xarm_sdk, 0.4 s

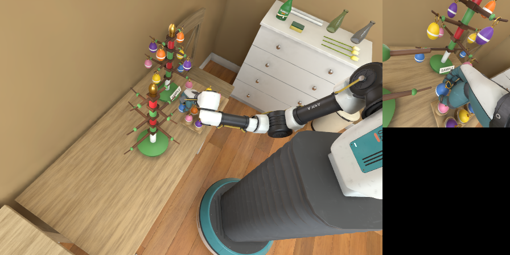R 490 -397 125, 22 -1 -98, 23 -97 6, 29, tips 14 24 125, 21 69 126, 4 66 126, -12 62 122, -27 64 109. Base. Camera 587 203 904, -14 -52 -84, -99 1 16
arm.set_servo_cartesian([490.4, -397.2, 125.5, 176.6, -12.3, 13.9])
arm.set_gripper_position(255)
arm.move_thumb(14.3, 23.7, 124.6)
arm.move_index(21.0, 68.7, 125.7)
arm.move_middle(3.6, 66.4, 125.5)
arm.move_ring(-12.1, 61.6, 122.0)
arm.move_little(-27.1, 63.6, 109.3)
base.move(0.0, 0.0, 0.0)

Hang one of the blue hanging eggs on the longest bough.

arm.set_servo_cartesian([502.6, -390.1, 109.5, 175.9, -11.3, 5.0])
arm.set_gripper_position(125)
arm.move_thumb(15.0, 35.5, 122.3)
arm.move_index(20.8, 61.4, 124.2)
arm.move_middle(4.5, 63.3, 124.5)
arm.move_ring(-12.1, 61.5, 122.0)
arm.move_little(-27.0, 63.6, 109.3)
